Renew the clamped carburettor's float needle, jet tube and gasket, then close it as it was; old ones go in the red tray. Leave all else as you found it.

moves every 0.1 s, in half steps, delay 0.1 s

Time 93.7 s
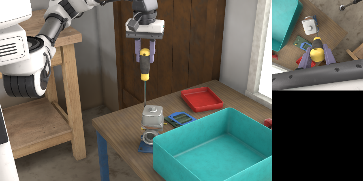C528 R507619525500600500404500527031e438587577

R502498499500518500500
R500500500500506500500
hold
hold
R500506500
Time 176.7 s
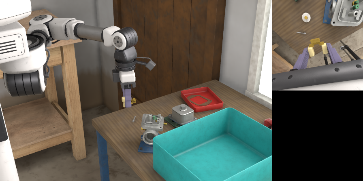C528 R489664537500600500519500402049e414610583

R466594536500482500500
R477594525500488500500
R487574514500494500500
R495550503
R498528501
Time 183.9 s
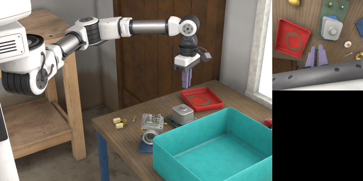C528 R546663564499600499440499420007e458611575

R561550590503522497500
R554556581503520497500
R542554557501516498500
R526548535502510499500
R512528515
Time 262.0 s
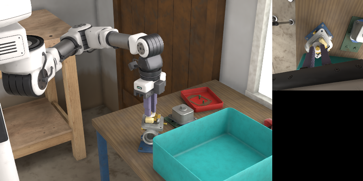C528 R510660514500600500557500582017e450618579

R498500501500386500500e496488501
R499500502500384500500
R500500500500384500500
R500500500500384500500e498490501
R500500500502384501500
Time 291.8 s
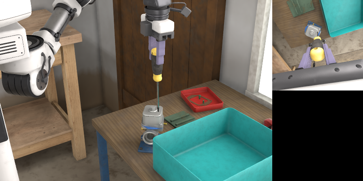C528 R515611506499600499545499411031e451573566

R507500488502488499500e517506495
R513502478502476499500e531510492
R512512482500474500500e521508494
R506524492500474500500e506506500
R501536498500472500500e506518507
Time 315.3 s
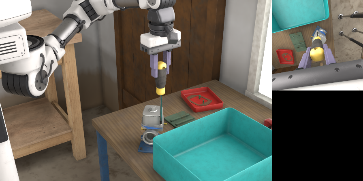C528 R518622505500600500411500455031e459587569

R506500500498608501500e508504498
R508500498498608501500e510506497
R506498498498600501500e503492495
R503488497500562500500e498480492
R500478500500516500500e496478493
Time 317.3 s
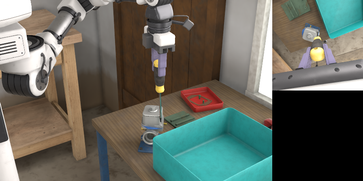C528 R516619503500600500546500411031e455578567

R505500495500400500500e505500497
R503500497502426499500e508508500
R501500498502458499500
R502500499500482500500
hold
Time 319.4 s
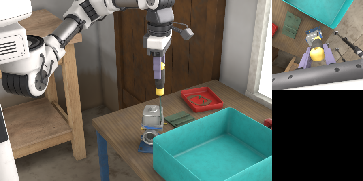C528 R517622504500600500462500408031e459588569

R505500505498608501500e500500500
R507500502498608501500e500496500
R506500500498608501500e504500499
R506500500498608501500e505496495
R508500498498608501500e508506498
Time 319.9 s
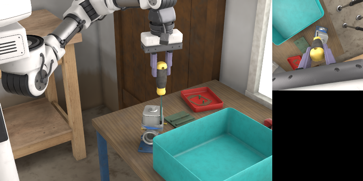C528 R518622505500600500401500484031e460587569

R505498497498600501500e503498497
R503488497498562501500e498484494
R500478500501514502500
R496482501501460502500
R495494503500418500500e481476499
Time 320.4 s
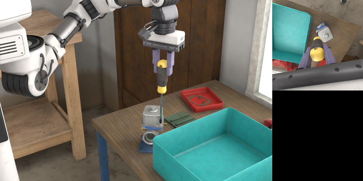C528 R519619505499600500412499548031e460585568

R493500504502400499500
R494500502502396499500e476468496
R493500498502396499500e487484499
R493500498500396500500e495500503
R493500498500396500500e494496500
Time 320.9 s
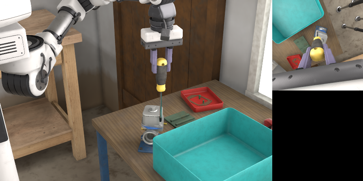C528 R518619505499600500407499463031e455577567

R493500498500396500500e498502501
R495500495502396499500e504508501
R496500493502396501500e503498497
R498500492501396502500e503498497
R500500492500396500500e508506500
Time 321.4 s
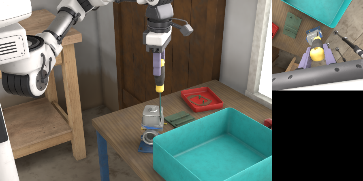C528 R516619504499600500479499402031e454578567

R500500494502396499500e506500498
R502500493502396499500e505500497
R504500493502396499500e503494495
R505500495500400500500e505500497
R503500497500426500500e511512501
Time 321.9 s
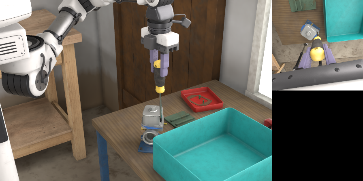C528 R517619502500600500570500428031e456578567

R501500498500458500500
R502500499500482500500
hold
hold
R500506500
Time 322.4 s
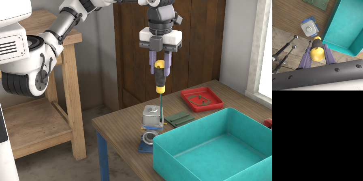C528 R517619502500600499591500460031e457578567

R498512499
R498512501
R498508501500506500500
R496504501500544500500
R495502503500586500500e521548511
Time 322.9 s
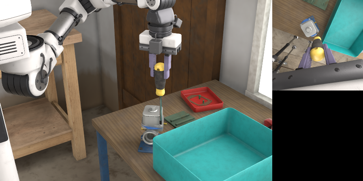C528 R517622502500600499591499458031e457579567

R497500505498604501500e521550511
R498500507498606501500e506524507
R498500507498608501500e495502503
R500500506498608501500e497504503
R502500508498608501500e496500501
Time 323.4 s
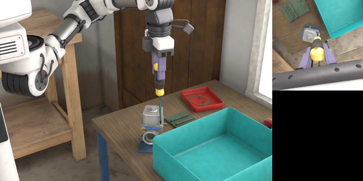C528 R516622503500600500522500402031e459587569

R502500508498608501500e500502500
R503500505498608501500e499502502
R505500505498608501500e498496501
R505500503498608501500e502500499
R507500502498608501500e501496498
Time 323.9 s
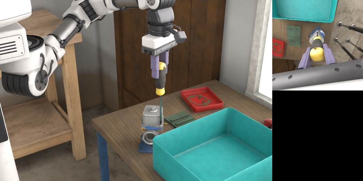C528 R517622505500600500429500430031e459587570

R506500500498608501500e508508498
R506500500498608501500e506504498
R508500498498608501500e507500496
R507498496499600502500e505492495
R503488497501562502500e502488493
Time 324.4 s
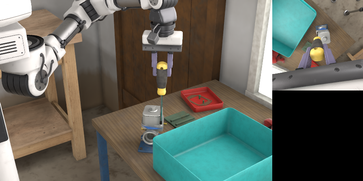C528 R519622506500600500403500524031e460587569

R500478500500516500500e497484495
R496482501500460500500
R495494503500416500500e481472499
R493500504500400500500
R492500502502396499500e476470496
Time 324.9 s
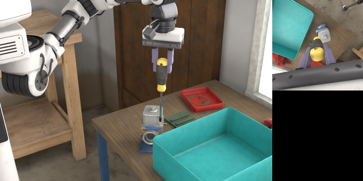C528 R519619505499600500402499520031e458582568

R492500500502396499500e489486497
R493500498500396500500e496500501
R495500497500396500500e496496501
R495500495501396502500e500500500
R494500493502396501500e499496498
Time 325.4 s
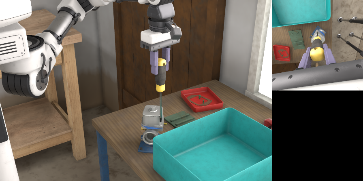C528 R517619505500600499429499430031e454578568

R496500493502396499500e499498498
R498500492502396499500e506506500
R500500492500396500500e504502499
R500500494500396500500e503498497
R500500494502396499500e506500498
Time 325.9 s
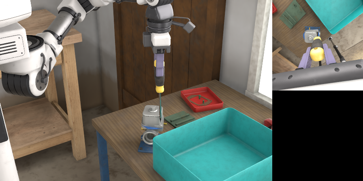C528 R516619503500600499519499402031e455578567

R502500493502396499500e507500496
R505500495500400500500e502492493
R505500497500428500500e505500497
R502500499500458500500e513514501
R502500499500482500500
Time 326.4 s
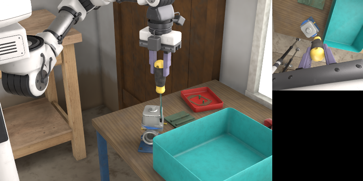C528 R517619502500600499588500452031e456577566

R500500500500494500500
hold
hold
R500506500
R500512500
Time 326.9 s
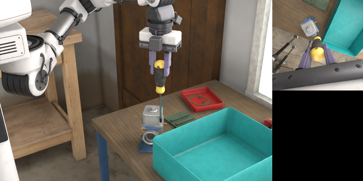C528 R517619502500600499592500460031e457579567

R500512500
R500508500500508500500
R496504501500546500500
R495502503500586500500e521546509
R495502505498604501500
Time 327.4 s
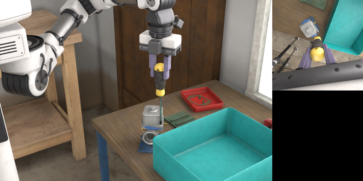C528 R517622502500600500585500447031e458582568

R498500507498606501500e506524507
R498500507498608501500e492496502
R500500506498608501500e495500503
R502500506498608501500e496498501
R502500508498608501500e500502500
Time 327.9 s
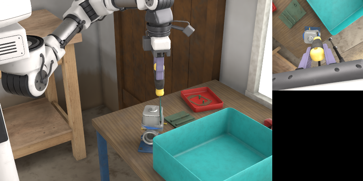C528 R516622504500600500501500400031e459588569

R503500505498608501500e499502502
R505500505498608501500e498496501
R505500505498608501500e502502499
R505500503498608501500e499498498
R506500500498608501500e503498497
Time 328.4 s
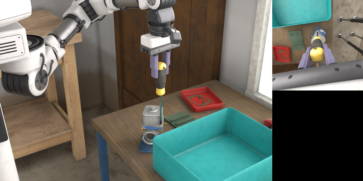C528 R517622505500600500416500446031e459588570

R508500500498606501500e505498497
R508500498498608501500e510506497
R505498497498600501500e507496494
R503488497500562500500
R500478500500516500500
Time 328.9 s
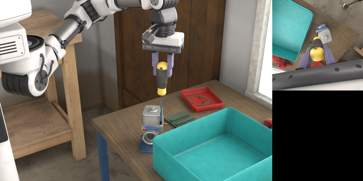C528 R519622505500600500409500541031e460587569

R496484501500460500500
R495494503500416500500e481470497
R495500503500400500500
R492500502500398500500
R492500500502396501500e487482497
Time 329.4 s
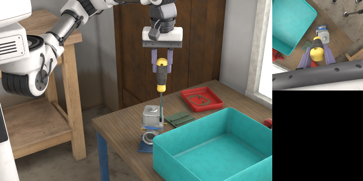C528 R519619506500600499400500501031e457581568

R493500498502396501500e496494499
R495500495500396500500e496498501
R495500495500396500500e498500501
R494500493502396499500e502502499
R496500493502396499500e504504499
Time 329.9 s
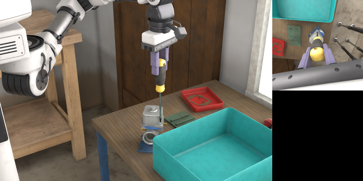C528 R517619505499600499444499417031e454577567

R498500494500396500500e504504499
R498500494500396500500e506502498
R500500494501396502500e508502498
R502500493502396501500e510502497
R504500493502396499500e503494495
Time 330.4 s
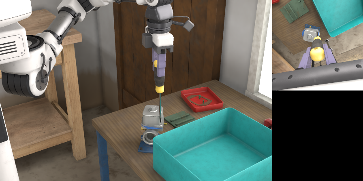C528 R516619503500600499537499407031e455578567

R504500493502400499500e500490494
R503500495500426500500e506504498
R502498499500458500500e511516503
R502500499500482500500
R500500500
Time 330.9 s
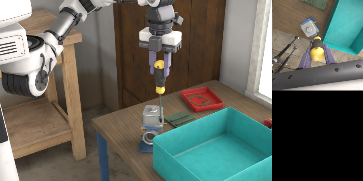C528 R517619502500600499590500457031e457579567

hold
hold
R500506500
R500512500
R500512500
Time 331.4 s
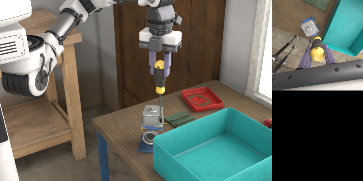C528 R517620502500600499591500459031e457579567

R501510502500506500500
R499504502500544500500e512528507
R495500503500586500500
R495500505500604500500e511534510
R498500507498608501500e503518505
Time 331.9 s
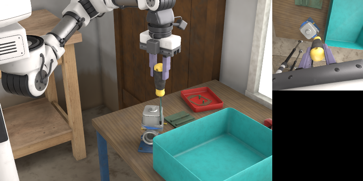C528 R517622502500600500573500432031e459585568

R498500507498608501500e495502503
R500500506498608501500e495502503
R500500506498608501500e497502503
R502500508498608501500e496498501
R503500505498608501500e499502502
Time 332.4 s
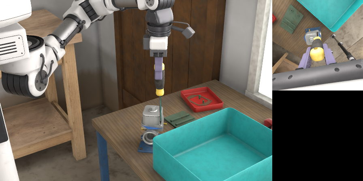C528 R516622504500600500481500402031e459587569

R505500505498606501500e498498501
R505500503498608501500e504508501
R505500503498608501500e504504499
R506500500498608501500e506504498
R508500500498608501500e505498497
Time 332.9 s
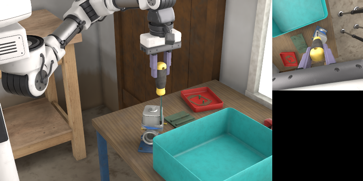C528 R518622506500600500407500464031e459588570

R508500498498608501500e503492495
R505498497498600501500e505494495
R503488497500562500500
R500478500501516502500
R496484501500460500500
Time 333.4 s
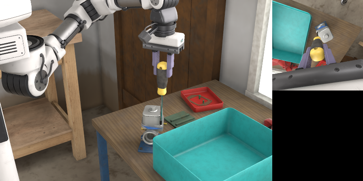C528 R520621505500600500412500548031e460587569

R495494503500416500500e482472496
R495500503500400500500
R494500502500396500500
R492500500502396499500e485482498
R491500498502396501500e494494500
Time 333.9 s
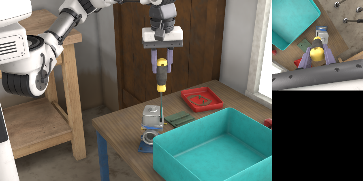C528 R518619506499600499402499481031e455578567

R495500495501396502500e498500501
R495500495500396500500e501504502
R495500495502396499500e498498501
R497500495502396499500e500498500
R498500492502396499500e506506500
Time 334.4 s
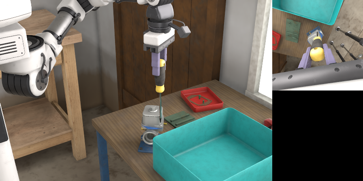C528 R516619505500600499461499408031e454578568

R500500492500396500500e503498497
R500500494501396502500e505498497
R500500494501396502500e503494495
R504500493502396499500e505498497
R505500495502400499500e505498497
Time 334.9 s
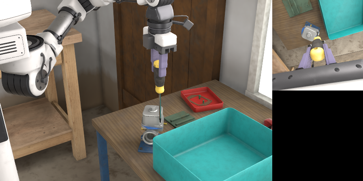C528 R516619503499600499555500416031e455578567

R503500497500428500500e501496498
R501500498500458500500e504502499
R500498500500482500500
hold
R500500500500500500500
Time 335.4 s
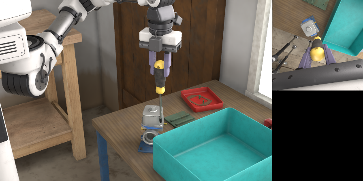C528 R517620502500600499591500459031e456578567

hold
hold
R500506500
R500512500
R500512500
R500508500500506500500
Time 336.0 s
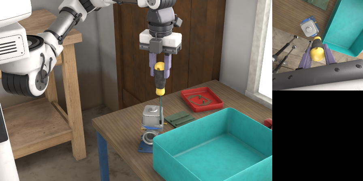C528 R517621502500600499591500459031e456578567

R499504502500544500500
R495502503500586500500e521548511
R495500505500604500500
R498500507498606501500e506524507
R498500507498606501500e497508505
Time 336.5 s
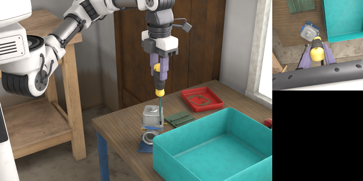C528 R516622503500600500550500413031e460586569

R498500507498608501500e493504506
R502500508498608501500e494498502
R504500507498606501500e497502503
R503500505498606501500e498498501
R503500505498608501500e500500500
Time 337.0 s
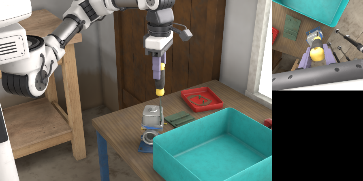C528 R517622505500600500454499411031e459587570

R505500503498608501500e500500500
R507500502498608501500e506508500
R506500500498608501500e506504498
R506500500498608501500e503496497
R508500498498608501500e507500496
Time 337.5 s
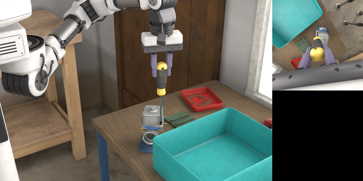C528 R518622506500600500400500493031e460588569

R505498497498600501500e511504495
R503488497498562501500
R500478500500516500500
R496484501500460500500
R495494503501416502500
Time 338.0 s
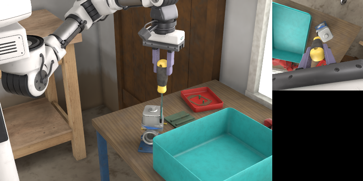C528 R519619505500600500410500544031e461587569

R495500503501398502500e467448492
R492500502502396499500e474464494
R491500498502396499500e485482498
R493500498500396500500e497500503
R495500497500396500500e496498501
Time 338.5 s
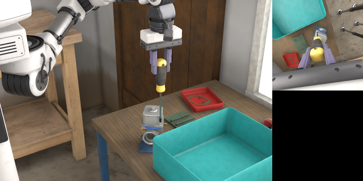C528 R517619505499600500412499452031e455578567

R495500495502398499500e498498499
R494500493502396501500e502500499
R496500493501396502500e504502499
R498500494500396500500e504502499
R500500494502396499500e506502498
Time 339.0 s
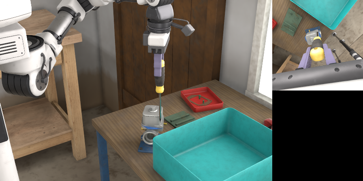C528 R516620504499600499490499400031e455578567

R500500492502396499500e503494495
R502500493502396499500e505498497
R503500495500396500500e505500497
R505500495500400500500e505500497
R503500497501428502500e510508499
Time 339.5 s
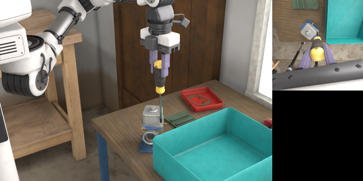C528 R517620502500600499577499436031e456578567

R501498498501458502500
R502500499500480500500
R500500500
Re502506501
hold
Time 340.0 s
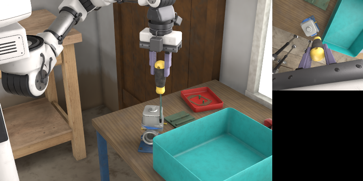C528 R517620502500600499592500461031e456578566

hold
R500506500
R500512500
R502512501
R500510500
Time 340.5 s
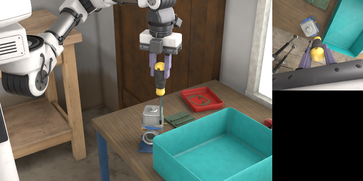C528 R517621502500600499592500461031e457579567

hold
hold
hold
R499500502500536500500
R497500503500570500500
